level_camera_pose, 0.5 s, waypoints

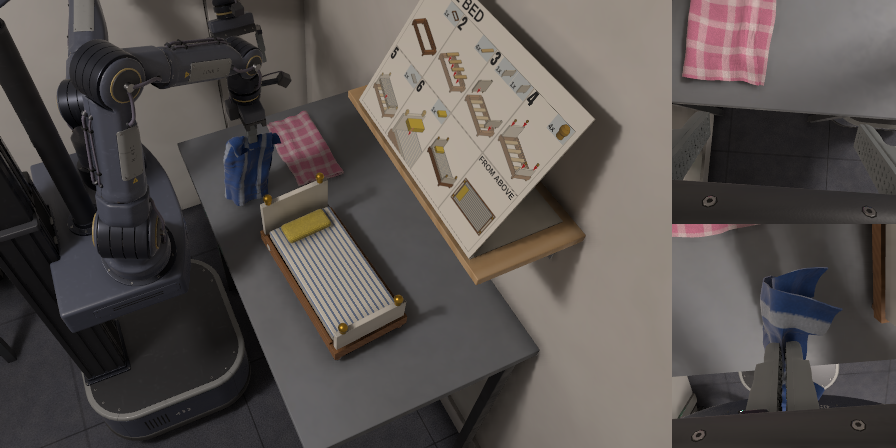R -184 1040 1014, 0 100 0, 41 0 -91, 3. L -239 1084 1320, 19 88 -43, -91 0 -41, 110. Base. Camera 2019, 1 81 59, 100 -1 0
R454760503500600500541500409003 L440771580519588457409500459110 B500500500

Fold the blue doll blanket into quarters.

R450769512495599510541512409000
